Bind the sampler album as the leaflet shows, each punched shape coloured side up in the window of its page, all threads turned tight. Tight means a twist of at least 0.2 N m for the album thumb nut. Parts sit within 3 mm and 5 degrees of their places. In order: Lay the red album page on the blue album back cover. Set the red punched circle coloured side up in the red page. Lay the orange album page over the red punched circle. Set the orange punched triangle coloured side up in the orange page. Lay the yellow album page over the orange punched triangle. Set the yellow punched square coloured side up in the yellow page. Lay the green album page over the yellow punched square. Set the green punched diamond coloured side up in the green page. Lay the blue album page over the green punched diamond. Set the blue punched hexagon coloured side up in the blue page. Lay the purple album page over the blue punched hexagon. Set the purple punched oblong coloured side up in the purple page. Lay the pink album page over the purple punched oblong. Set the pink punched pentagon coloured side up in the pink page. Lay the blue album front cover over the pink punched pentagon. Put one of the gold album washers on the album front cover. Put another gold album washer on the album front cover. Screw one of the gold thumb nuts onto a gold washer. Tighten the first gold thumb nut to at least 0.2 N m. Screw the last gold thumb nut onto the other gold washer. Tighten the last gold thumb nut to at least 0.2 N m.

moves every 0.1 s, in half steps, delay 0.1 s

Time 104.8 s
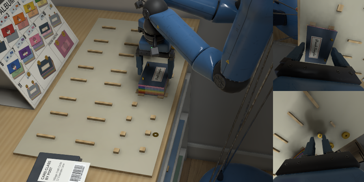C538 R515720594500600500573500569026e593677583 L517719554500600500403500523094e565676493

hold
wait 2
L500490500
L501480498
L501476485500490500500
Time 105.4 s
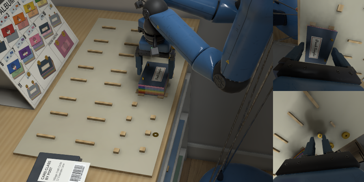C538 R515720594500600500573500569026e593677583 L516717554500600500403500523094e565675493

L501480467500478500460
L498488439500458500460
L498496412500440498460
L498500396500430498460
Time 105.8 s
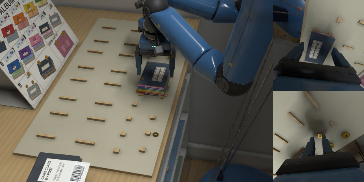C538 R515720594500600500573500569026e593677583 L516714547500600500400500505090e568676489

L499500389498426500460
L501500387498424500465
L499500387498422500500
L499500387498422500500
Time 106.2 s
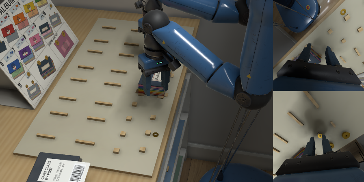C538 R515720594500600500573500569026e593677583 L516714523500600501412500452043e578678477

L499504389498424500500
L497518400498432500500
L499532416498442500500
L500534445498462500500
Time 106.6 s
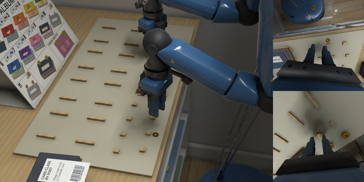C538 R515720594500600500573500569026e593677583 L517715500500600501452501412026e589677474

L500526471498482500500
L497514488498492500500
hold
hold
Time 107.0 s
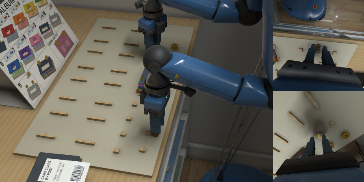C538 R515720594500600500573500569026e593677583 L516721492500600500470500405026e593676474

hold
L500508500
L500518502
L502526501
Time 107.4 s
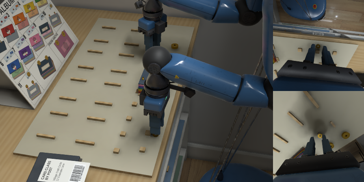C538 R515720594500600500573500569026e593677583 L516722492500600500470500405026e593676474

L500530500500500500496
L500524500
L500514500
hold
